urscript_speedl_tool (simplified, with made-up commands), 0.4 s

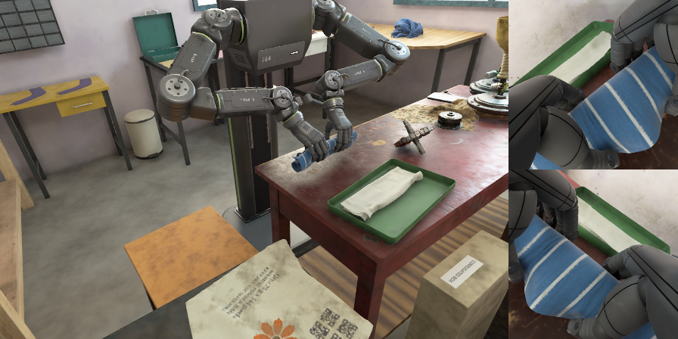R 155 489 878, 18 97 15, 71 -3 -70, 36, tips 14 14 105, 17 64 105, 3 61 106, -10 59 103, -24 56 92. L 213 488 917, -20 97 -13, -43 3 90, 36, tips 14 -12 105, 18 -62 106, 3 -60 106, -11 -58 102, -23 -59 92. Base. Camera 1305, -4 52 85, 100 7 0

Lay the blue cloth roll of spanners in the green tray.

right: speedl(in_tool([-0.023, 0.206, -0.026, 0.01, 0.00, -0.10]), a=5)
right: rq_move(188)
right: set_thumb([0.000, 0.000, 0.000])
right: set_index([0.000, 0.000, 0.000])
right: set_middle([0.000, 0.000, 0.000])
right: set_ring([0.000, 0.000, 0.000])
right: set_little([0.000, 0.000, 0.000])
left: speedl(in_tool([-0.036, -0.198, -0.028, 0.03, 0.01, -0.08]), a=5)
left: rq_move(188)
left: set_thumb([0.000, 0.000, 0.000])
left: set_index([0.000, 0.000, 0.000])
left: set_middle([0.000, 0.002, -0.002])
left: set_ring([0.000, 0.000, 0.000])
left: set_little([0.000, 0.002, 0.000])
set_base([0.000, 0.000, 0.000])
